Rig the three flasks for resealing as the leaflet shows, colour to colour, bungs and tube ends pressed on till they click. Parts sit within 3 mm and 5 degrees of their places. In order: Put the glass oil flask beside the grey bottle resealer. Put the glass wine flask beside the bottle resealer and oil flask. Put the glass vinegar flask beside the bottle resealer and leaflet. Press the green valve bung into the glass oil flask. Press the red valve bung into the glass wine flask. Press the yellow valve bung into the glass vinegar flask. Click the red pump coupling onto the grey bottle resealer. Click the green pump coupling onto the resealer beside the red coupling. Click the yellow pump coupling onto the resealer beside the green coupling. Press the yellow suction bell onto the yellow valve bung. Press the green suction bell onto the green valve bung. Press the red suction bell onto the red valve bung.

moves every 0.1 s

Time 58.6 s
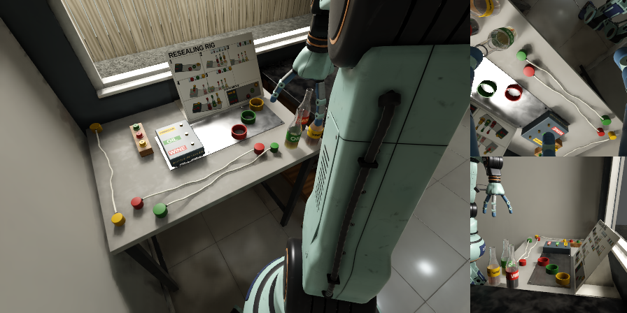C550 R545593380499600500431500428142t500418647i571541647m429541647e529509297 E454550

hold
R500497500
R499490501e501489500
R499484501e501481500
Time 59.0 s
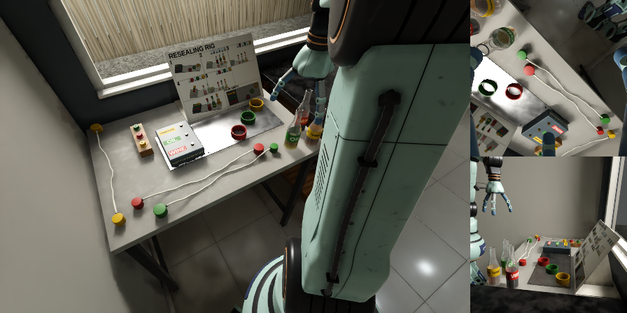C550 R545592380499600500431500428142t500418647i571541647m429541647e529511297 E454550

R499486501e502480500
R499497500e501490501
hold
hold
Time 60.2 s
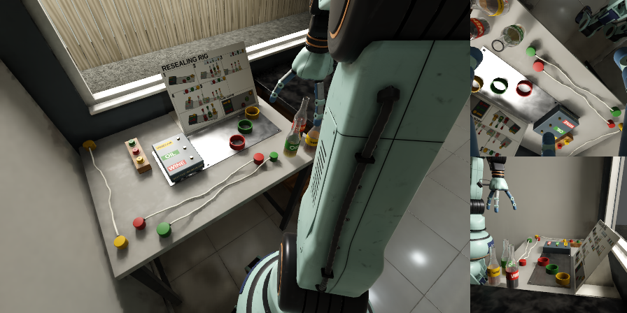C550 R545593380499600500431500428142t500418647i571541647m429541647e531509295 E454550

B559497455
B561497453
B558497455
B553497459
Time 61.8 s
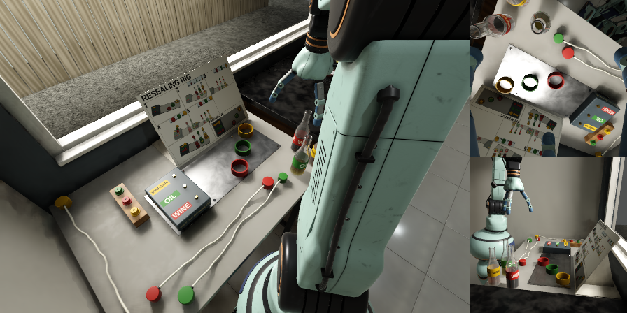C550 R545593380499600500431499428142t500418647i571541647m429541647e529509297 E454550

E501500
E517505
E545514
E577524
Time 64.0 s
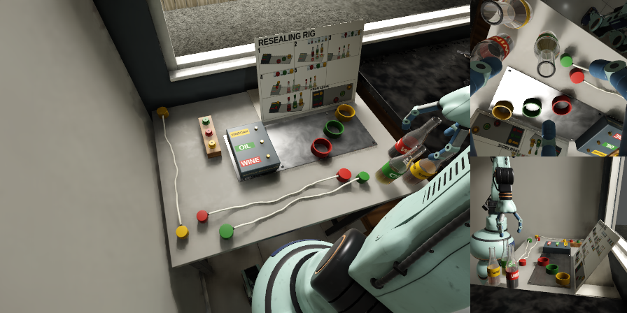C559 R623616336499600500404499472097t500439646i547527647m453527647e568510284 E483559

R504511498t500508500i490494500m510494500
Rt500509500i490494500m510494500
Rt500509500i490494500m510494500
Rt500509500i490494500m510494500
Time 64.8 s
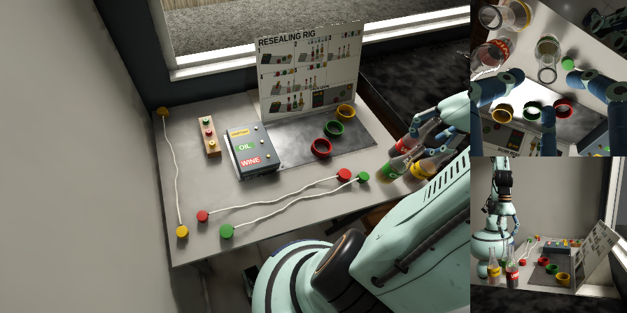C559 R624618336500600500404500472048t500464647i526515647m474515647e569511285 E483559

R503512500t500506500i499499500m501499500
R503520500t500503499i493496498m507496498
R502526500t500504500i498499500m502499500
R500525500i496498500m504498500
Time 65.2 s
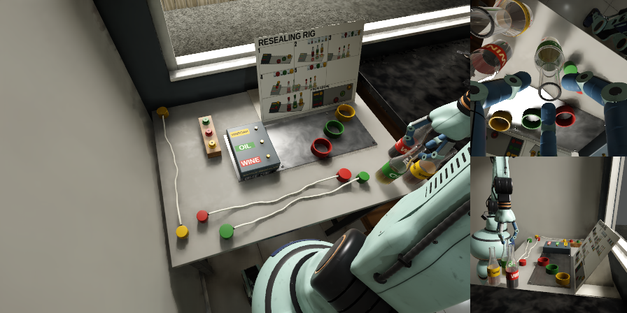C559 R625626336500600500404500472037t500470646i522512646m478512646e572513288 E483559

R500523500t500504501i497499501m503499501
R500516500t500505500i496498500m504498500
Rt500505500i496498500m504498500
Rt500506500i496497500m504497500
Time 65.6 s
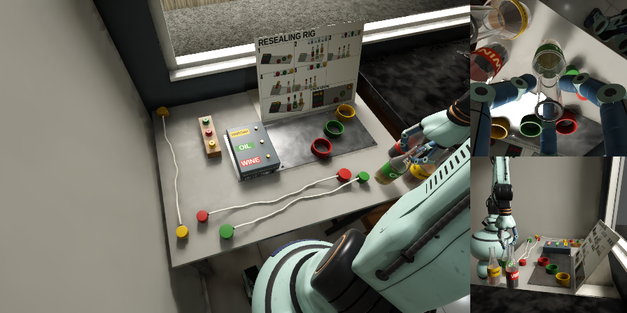C559 R625633336500600500404500472027t500477647i518511647m482510647e575515291 E483559

Rt500505500i501500500m504498500
Rt500505500i501501500m504497500
Rt500503499i495497498m504498498
Rt500507497i487493495m509494495
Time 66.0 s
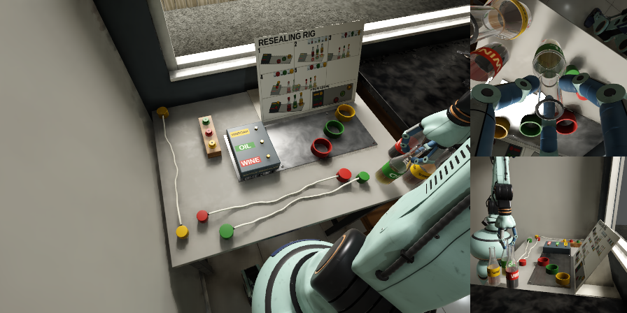C559 R625633336500600500404500472023t500480647i518510647m485509647e575515291 E483559

Rt500508496i485491493m511493494
Rt500509496i487493494m511493494
Rm511494494
R500500500
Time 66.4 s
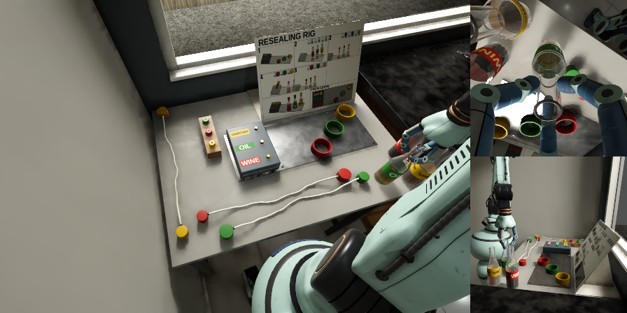C559 R625633336500600500404500472021t500480647i516510646m485509646e575515291 E483559

hold
hold
R500497500
R500492500
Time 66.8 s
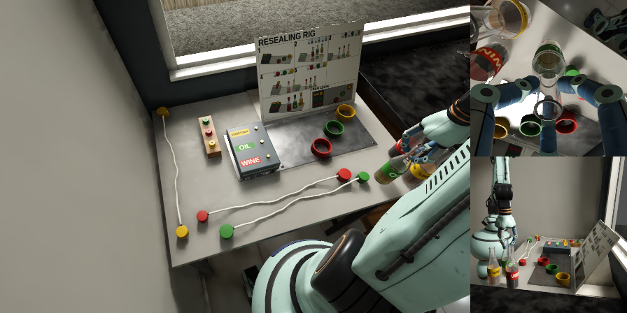C559 R625632336500600500404500472021t500480647i516510646m485509646e575514290 E483559

R499485501t500509496i488492494m512494494
R497478503t500511495i486491493m514493493
R494476509t500512494i484490491m515492491
R489480517m516491491
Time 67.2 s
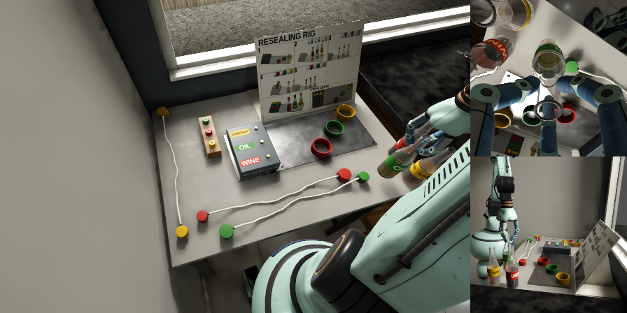C559 R623623339500600500404500472021t500481646i516509646m485509646e571512288 E483559

R484488525t500512494
R479495533
R475498539
R473497541
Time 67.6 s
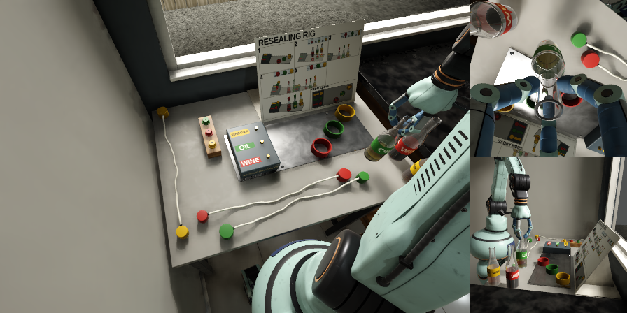C559 R613621353500600500404500472021t500481646i516509646m485509646e569514292 E483559

R472495542
R471494543
R472495542
R474497540
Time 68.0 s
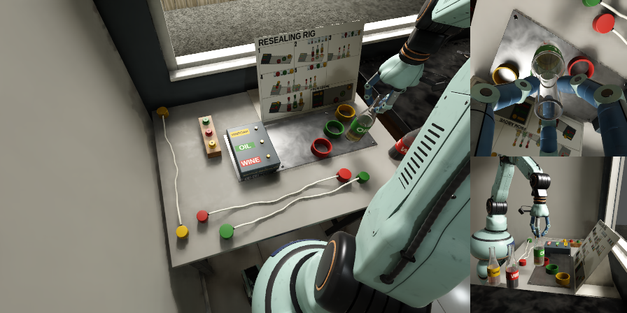C559 R601619372500600499404500472021t500481646i516509646m485509646e566517301 E483559

R477499536
R481501530
R485502523
R490502515
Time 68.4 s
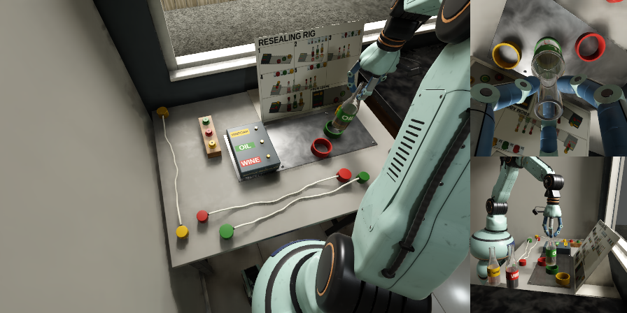C559 R593620384500600499404500472021t500481646i516509646m485509646e564522309 E483559

R494501509
hold
hold
hold
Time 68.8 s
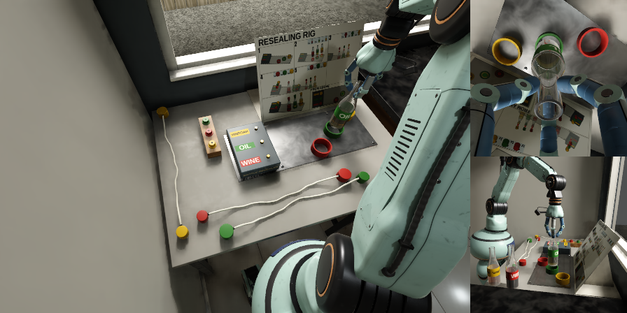C559 R592621385500600500404500472021t500481646i516509646m485509646e564523310 E483559

hold
R499504499
R499510497
R500512497
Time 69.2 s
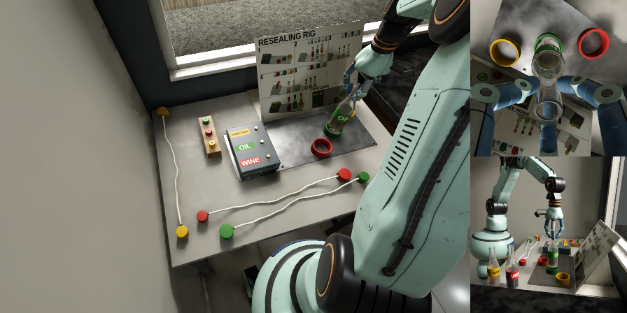C559 R592624384500600500404500472021t500481646i516509646m485509646e564523310 E483559

R500512499
R500513501
R500514501
R500513501
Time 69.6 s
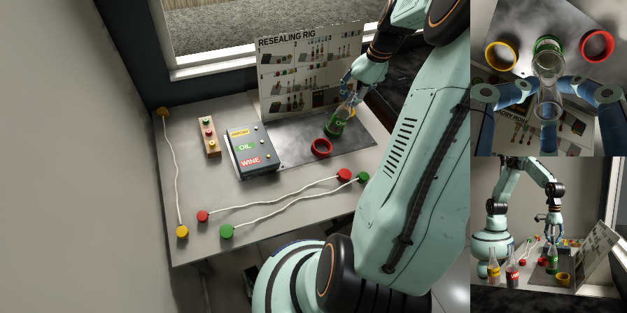C559 R592630385500600500404500472021t500481646i516509646m485509646e565525313 E483559

R499511500
R499507500
hold
hold
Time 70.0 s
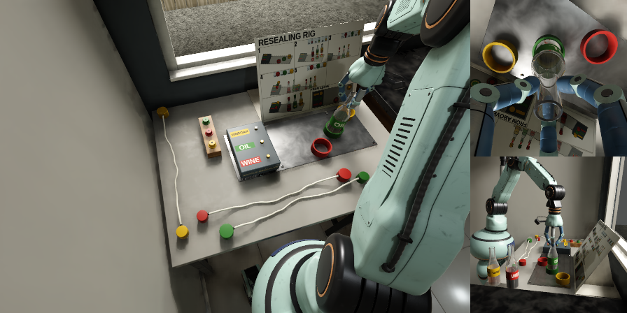C559 R592632385500600500404500472021t500481646i516509646m485509646e565526314 E483559

Rt500506497i491495496m508496496
Rt500501500i499500500m501500500
R500500499t500498500i502501500m498501500
Rt500496500i504502500m497502500
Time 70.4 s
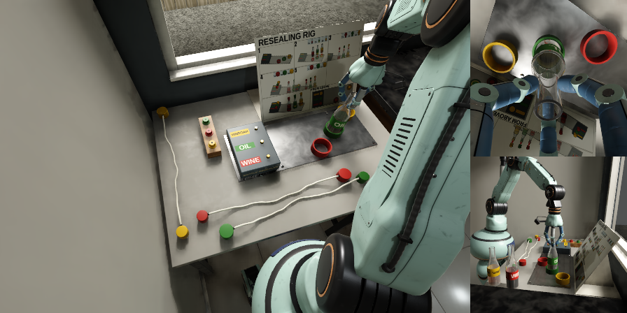C559 R592632385500600500404500472025t500478647i518510647m483510646e565526314 E483559

R500501500t500492500i508504500m492505500
Rt500492500i507504500m492505500
Rt500496500m494503500
R500498500
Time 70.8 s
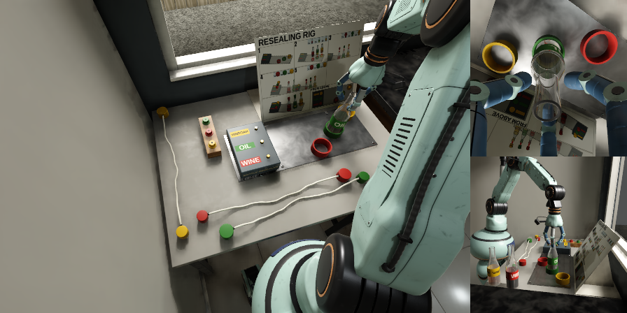C559 R592632385500600500404500472041t500471646i525514647m476514646e565526314 E483559

R500492500
R500483500
R501475499
R503471498
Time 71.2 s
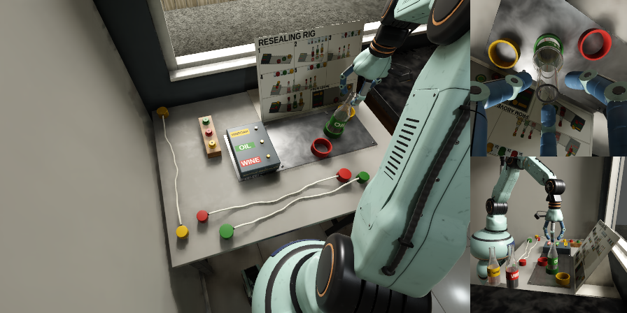C559 R592623384500600500404500472041t500471646i525514647m475514646e564524311 E483559

R514476493
R526485487
R538493481
R544498477
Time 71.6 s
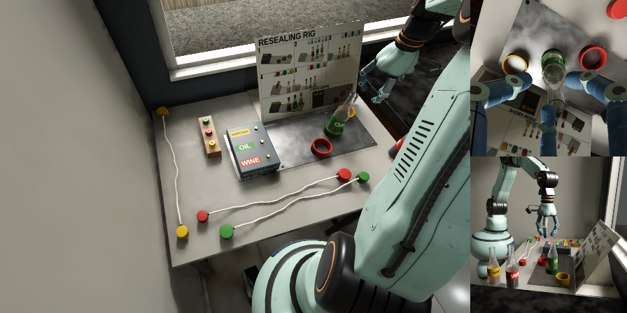C559 R602618380500600500404500472042t500471646i525514647m475514646e567522307 E483559

R547499475
R548498475
R548497475
R548498475
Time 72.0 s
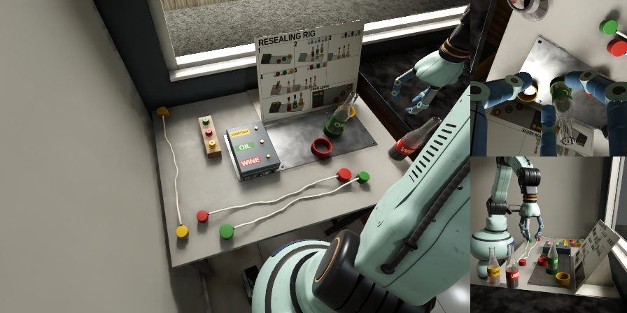C559 R623617369499600500404499472042t500471646i525514647m475514646e576522303 E483559

R546498476
R541499478
R531499484
R521500489
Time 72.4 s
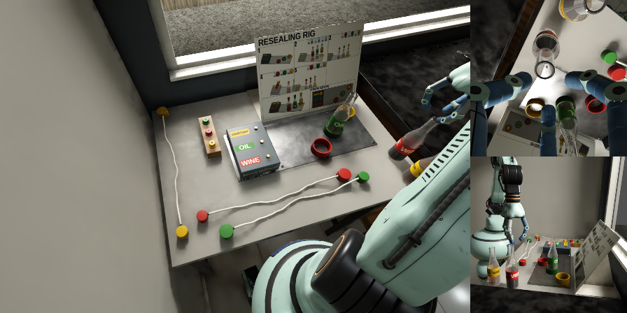C559 R640616360499600500404499472042t500471646i525514647m475514646e584524301 E483559

R510500495
R503500499
hold
hold
R500508500
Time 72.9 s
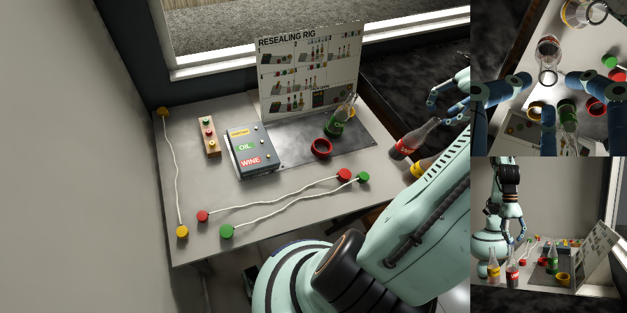C559 R643616358500600500404500472042t500471646i525514647m475514646e585524301 E483559

R501516500t500504499i495497499m505497499
R501523501t500502500i498499500m502499500
R501525501t500504499i495497498m505497498
R500523500t500503501i497499501m503499501
